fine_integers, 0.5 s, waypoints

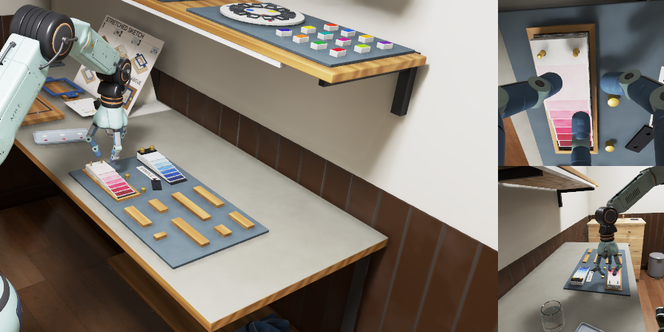R 417 346 75, -6 1 -100, 89 -45 -6, 38, tips 0 -27 146, 24 14 147, -24 14 147. Base. Camera -144 -1111 833, 53 72 -44, 83 -54 10
41691,34564,7455,-26406,-16297,734,3823,0,-2684,14622,2368,1377,14663,-2351,1352,14698,0,0,0

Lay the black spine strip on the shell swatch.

45107,30663,7460,-16175,-26446,879,3839,0,-2688,14618,2309,1332,14644,-2344,1337,14703,-52,-10,1
